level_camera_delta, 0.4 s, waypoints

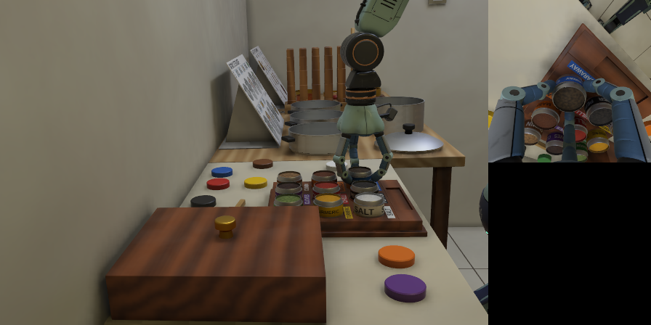R 225 311 970, 0 100 0, 4 0 -100, 47, tips 0 -32 145, 27 15 146, -27 15 146. Base. Camera 367, -2 27 96, 100 6 0

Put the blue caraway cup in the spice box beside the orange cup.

R500508500500500500507t500496500i504502500m497502500 B500500500
